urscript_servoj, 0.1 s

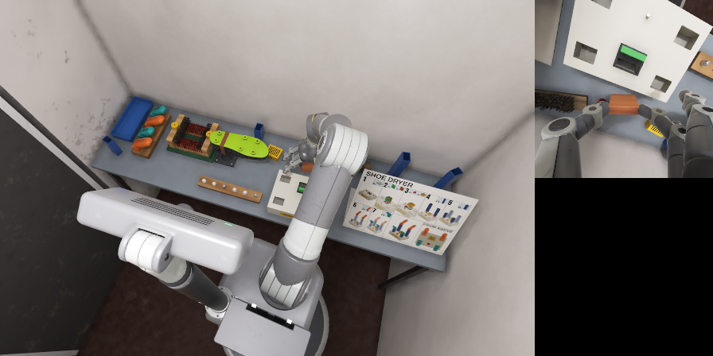R joints 7 40 19 106 -28 43 -104, 585 88 157, -1 3 -100, -42 91 3, 45, tips 0 -35 175, 30 97 175, 0 33 177, -30 97 175. Torso joints 862. Base. Camera -91 -16 1368, 41 18 -90, 38 -92 -1
servoj([0.1239, 0.6914, 0.3397, 1.8491, -0.4941, 0.7578, -1.8203])
rq_move(180)
set_thumb([0.000, -0.035, 0.175])
set_index([0.030, 0.097, 0.175])
set_middle([0.000, 0.033, 0.177])
set_ring([-0.030, 0.097, 0.175])
set_torso([0.862])
set_base([0.000, 0.000, 0.0000])

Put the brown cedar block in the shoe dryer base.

servoj([0.1223, 0.5919, 0.2924, 2.0210, -0.4051, 0.6528, -1.5860])
rq_move(204)
set_thumb([0.000, -0.005, 0.164])
set_index([0.030, 0.095, 0.176])
set_middle([0.000, -0.011, 0.158])
set_ring([-0.030, 0.095, 0.176])
